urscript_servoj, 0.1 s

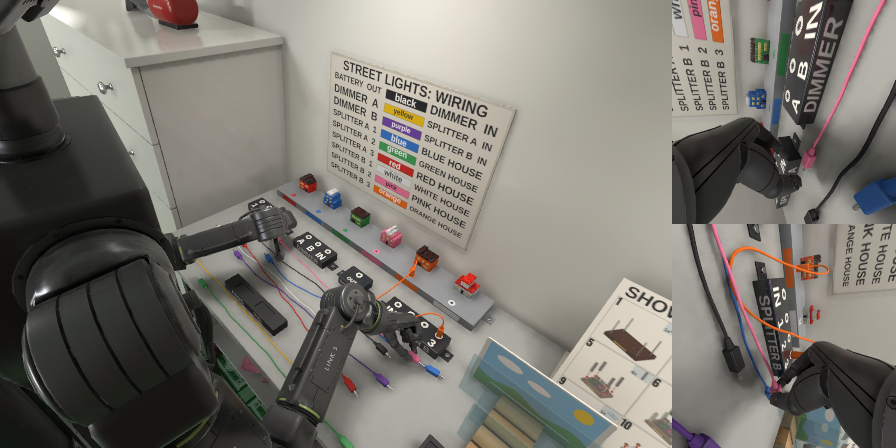R joints 7 12 -31 101 -33 -76 9, 497 -194 40, 13 -65 -75, 98 19 0, 2, tips 12 29 105, 13 48 106, 6 38 52, -8 35 47, -18 35 43. L joints -1 11 -16 106 -39 -80 12, 452 297 37, -10 66 -75, -99 -16 0, 14, tips 13 -20 105, 12 -58 105, 6 -37 62, -8 -34 56, -18 -33 50. Torso joints 751. Base. Camera 101 -437 701, 48 63 -62, 82 -57 5
servoj([0.1243, 0.2164, -0.5452, 1.7704, -0.5800, -1.3291, 0.1559]) # right
rq_move(250) # right
set_thumb([0.012, 0.029, 0.105]) # right
set_index([0.013, 0.048, 0.106]) # right
set_middle([0.006, 0.038, 0.052]) # right
set_ring([-0.008, 0.035, 0.047]) # right
set_little([-0.018, 0.035, 0.043]) # right
servoj([-0.0183, 0.1898, -0.2722, 1.8428, -0.6842, -1.3977, 0.2103]) # left
rq_move(210) # left
set_thumb([0.013, -0.020, 0.105]) # left
set_index([0.012, -0.058, 0.105]) # left
set_middle([0.006, -0.037, 0.062]) # left
set_ring([-0.008, -0.034, 0.056]) # left
set_little([-0.018, -0.033, 0.050]) # left
set_torso([0.751])
set_base([0.000, 0.000, 0.0000])

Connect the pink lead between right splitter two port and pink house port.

rq_move(255) # right
set_thumb([0.014, 0.041, 0.101]) # right
set_index([0.015, 0.036, 0.101]) # right
set_ring([-0.008, 0.035, 0.048]) # right
servoj([-0.0297, 0.1946, -0.2767, 1.8474, -0.6788, -1.3787, 0.2153]) # left
set_thumb([0.013, -0.021, 0.105]) # left
